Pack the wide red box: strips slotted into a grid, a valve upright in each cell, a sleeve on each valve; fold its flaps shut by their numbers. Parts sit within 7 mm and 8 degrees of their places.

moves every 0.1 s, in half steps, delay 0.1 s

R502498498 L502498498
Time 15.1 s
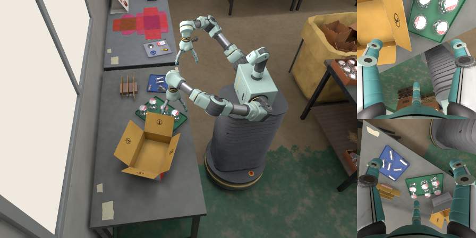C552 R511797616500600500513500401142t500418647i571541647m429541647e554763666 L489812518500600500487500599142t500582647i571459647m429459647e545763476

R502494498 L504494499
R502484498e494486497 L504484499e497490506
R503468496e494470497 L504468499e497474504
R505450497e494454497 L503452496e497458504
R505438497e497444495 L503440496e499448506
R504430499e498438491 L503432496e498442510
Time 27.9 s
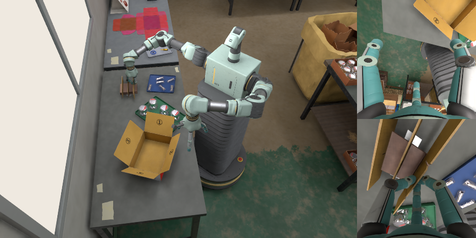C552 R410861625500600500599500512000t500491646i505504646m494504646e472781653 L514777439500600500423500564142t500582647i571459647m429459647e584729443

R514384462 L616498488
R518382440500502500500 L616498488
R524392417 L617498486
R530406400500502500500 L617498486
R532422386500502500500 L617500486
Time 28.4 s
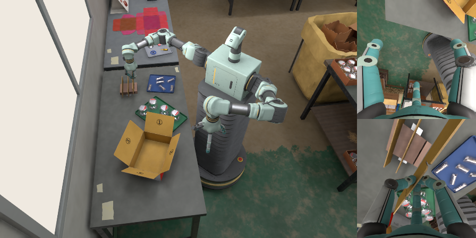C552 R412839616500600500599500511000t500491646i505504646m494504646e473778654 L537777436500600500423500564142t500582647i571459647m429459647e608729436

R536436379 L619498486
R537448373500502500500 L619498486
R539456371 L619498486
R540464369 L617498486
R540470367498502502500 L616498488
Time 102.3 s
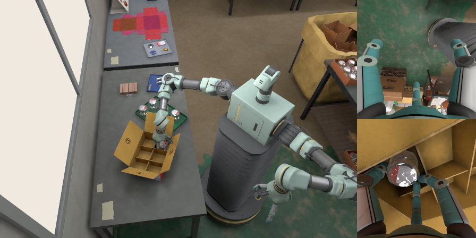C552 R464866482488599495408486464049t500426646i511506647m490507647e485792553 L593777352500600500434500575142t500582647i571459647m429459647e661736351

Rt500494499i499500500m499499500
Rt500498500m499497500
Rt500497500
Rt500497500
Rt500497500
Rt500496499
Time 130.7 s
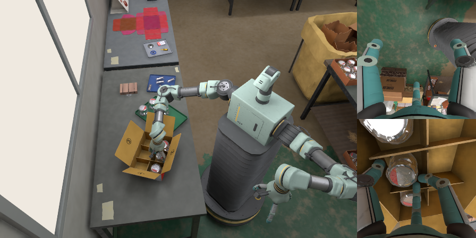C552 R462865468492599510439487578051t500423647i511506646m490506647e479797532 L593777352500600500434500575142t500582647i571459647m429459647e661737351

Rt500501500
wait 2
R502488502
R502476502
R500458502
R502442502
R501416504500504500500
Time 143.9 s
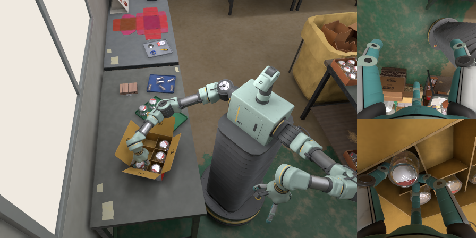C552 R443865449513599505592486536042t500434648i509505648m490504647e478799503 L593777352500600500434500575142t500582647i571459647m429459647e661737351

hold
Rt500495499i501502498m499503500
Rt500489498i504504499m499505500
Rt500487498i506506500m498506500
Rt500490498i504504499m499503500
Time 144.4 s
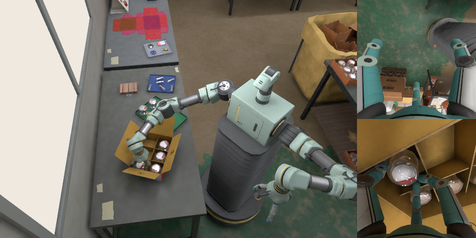C552 R443865449513599505592486536050t500427646i511507647m490507646e478799503 L593777352500600500434500575142t500582647i571459647m429459647e661737351

Rt500494499i499499500m500499500
Rt500500501i497497500m501497500
Rt500500501i497497500
Rt500499501
Rt500501500
Ri499499500
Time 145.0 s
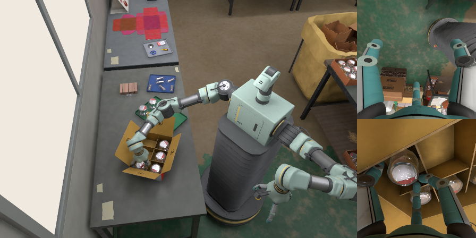C552 R443865449513599505592486536053t500420647i511507647m490506646e478799503 L593777352500600500434500575142t500582647i571459647m429459647e661737351

Rt500501499
Rt500502500
Rt500502500
hold
R502494502t500501500
R502484502
R502472502
R502456502
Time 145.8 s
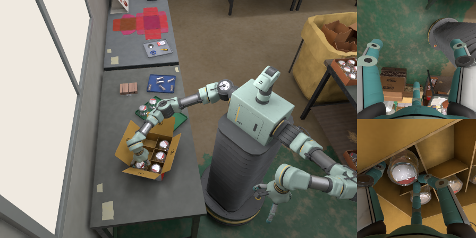C552 R443864449513599505592486536050t500424646i510506647m490506646e478799503 L593777352500600500434500575142t500582647i571459647m429459647e661737351

R502438502
R502416502
R504398503
R504382503
R504376501
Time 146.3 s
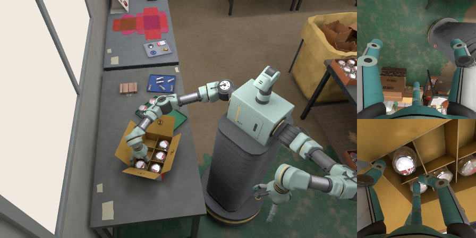C552 R443851449512599505593487536050t500424646i510506647m490506646e476791506 L593777352500600500434500575142t500582647i571459647m429459647e661737351

R502372502
R502382502
R502396502
R504418501
R504442503
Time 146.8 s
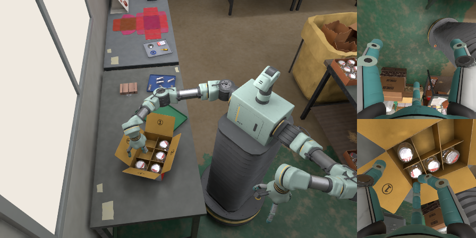C552 R443826449512599505592487536050t500424646i510506647m490506646e474776506 L593777352500600500434500575142t500582647i571459647m429459647e661737351

R504466501
R502484502
hold
R502496502
hold
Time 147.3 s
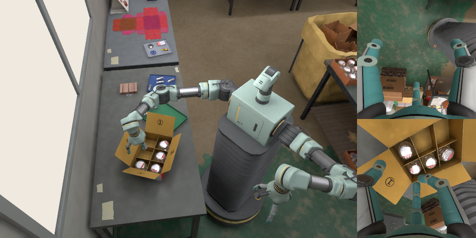C552 R443819449513599505592486536050t500424646i510506647m490506646e474771506 L593777352500600500434500575142t500582647i571459647m429459647e661737351

hold
B501496495
B503486482
B506472464
B508460448
R486508518498500498500 B509452439
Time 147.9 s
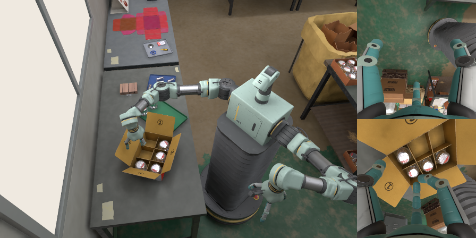C552 R440818459512599505594487531050t500424646i510506647m490506646e470771516 L584778354499600501438499578142t500582647i571459647m429459647e650737352

B509451438
R503496505 B508456445
B506468458
R519484485 B503483477
hold
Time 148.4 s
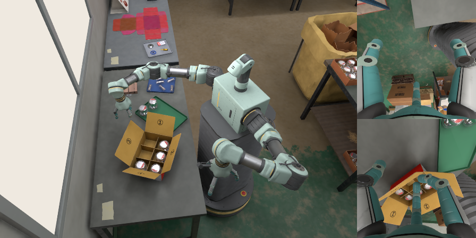C552 R418820513514599501598486512050t500424646i510506647m490506646e463770559 L538777381501600499455501589142t500582647i571459647m429459647e607737361

hold
hold
hold
hold
hold
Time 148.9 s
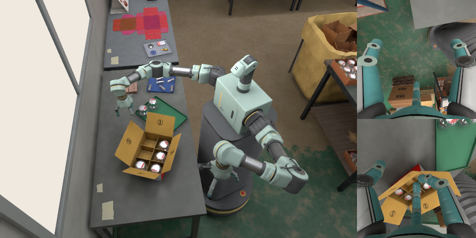C552 R421818512513599502599487511050t500424646i510506647m490506646e463770560 L540778378500600501456499590142t500582647i571459647m429459647e604737362

hold
hold
hold
hold
hold
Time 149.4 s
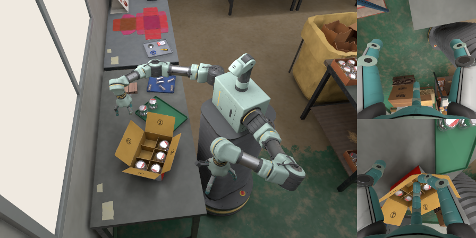C552 R419819514514599501598486510050t500424646i510506647m490506646e463770560 L538777381500600500456500590142t500582647i571459647m429459647e604737362

hold
R504504511
R510508522
R519520540
R526530556
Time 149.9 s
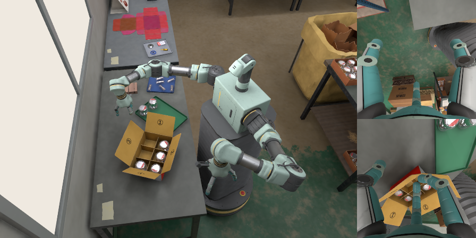C552 R420819515514599502598486511050t500424646i510506647m490506646e463771561 L538777380500600500456500590142t500582647i571459647m429459647e604737362

R534544578
R539554595500498500500
R543562606
R544564608
R546566609500498500500
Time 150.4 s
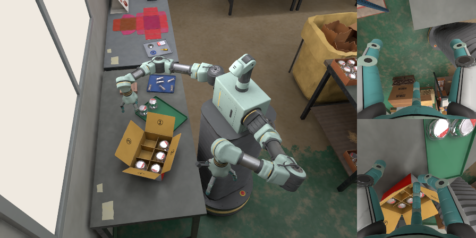C552 R426829531513599502598486511050t500424646i510506647m490506646e469778579 L538777380500600500456500590142t500582647i571459647m429459647e604737362

R546566609
R545566606500498498500
R543566602
R538562589498498500500
R533556574
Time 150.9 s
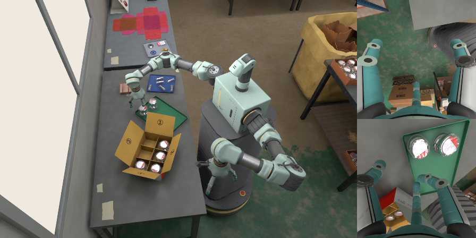C552 R435844553514599502598486512050t500424646i510506647m490506646e480783598 L538777380500600500456500590142t500582647i571459647m429459647e604737362

R523542551
R514530531
R508516514
hold
hold
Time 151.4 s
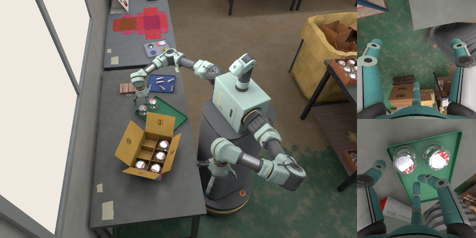C552 R439853564514599501598486513050t500424646i510506647m490506646e487785605 L538777381500600500456500590142t500582647i571459647m429459647e604737362

hold
hold
R504506501
R506516503
R507534505
R509546506
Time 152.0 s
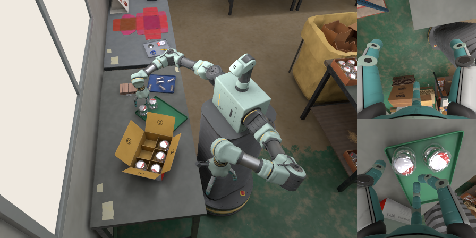C552 R439855564514599501598486513050t500424646i510506647m490506646e487786606 L538777380500600500456500590142t500582647i571459647m429459647e604737362

R507550505
R504544503
R498532500
R496522499502500500500
R496510499
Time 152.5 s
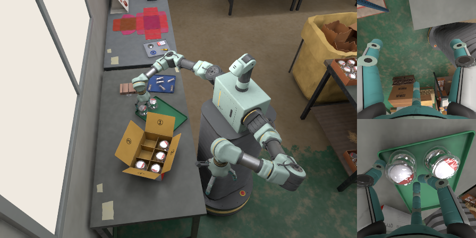C552 R440865565514599501598486513050t500424646i510506647m490506646e487789605 L538777380500600500456500590142t500582647i571459647m429459647e604737362

hold
hold
hold
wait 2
R500498498
hold
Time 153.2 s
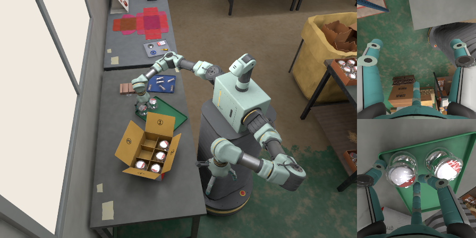C552 R439866565514599502598486513050t500424646i510506647m490506647e487790604 L538777380500600500456500590142t500582647i571459647m429459647e604737362

hold
R502496500
hold
hold
Rt500514501i498499500m501499500
hold
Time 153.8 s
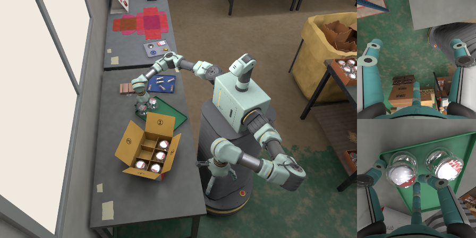C552 R439866565514599502598486513050t500425646i510506647m490506647e487790604 L538777380500600500456500590142t500582647i571459647m429459647e604737362

Rt500513500
Rt500514499m502498500
Rt500517498i498496499m503495499
Rt500519498i498494498m504492498
Rt500519499i497490497m505487496
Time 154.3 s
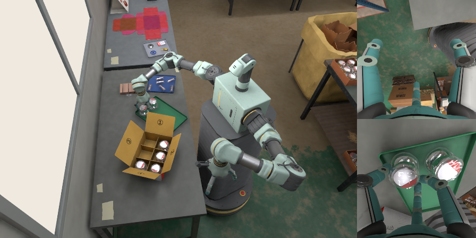C552 R439866565514599502598486513043t500438645i510509648m490509648e487790604 L538777380500600500456500590142t500582647i571459647m429459647e604737362

Rt500518501i496487495m507483493
Rt500518503i495484493m507481492
hold
hold
hold
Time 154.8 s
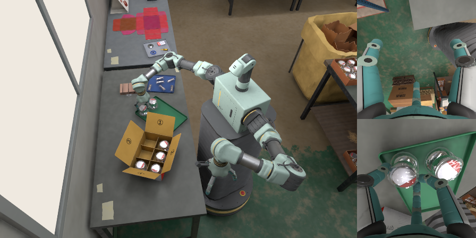C552 R439866565514599502598486513042t500435647i510504647m491506648e487790604 L538777380500600500456500590142t500582647i571459647m429459647e604737362

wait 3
R502500500
hold
hold
R502490500
R502476500
R502450498
R503424496500498500500
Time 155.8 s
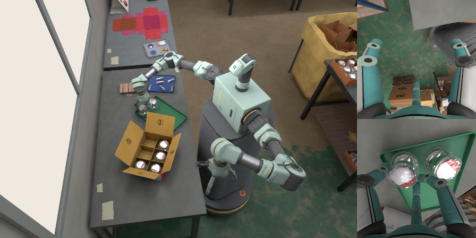C552 R439864565514599502598486513042t500434647i510504647m491505647e487790604 L538777380500600500456500590142t500582647i571459647m429459647e604737362

R504396491
R505376485500496500500
R506366471500494500500
R506366456500492500500
R508372440500492500500
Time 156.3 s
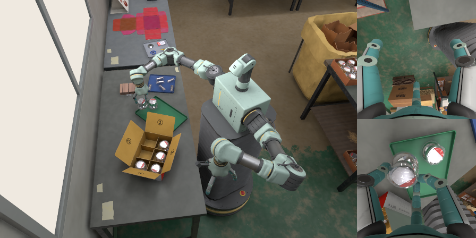C552 R439841562514599502598486515042t500434647i510504647m491505647e486782605 L538777381500600500456500590142t500582647i571459647m429459647e604737362

R508380426500492500500
R511392411500494500500
R514404397500494500500
R516422385500494500500
R516436375500492500500
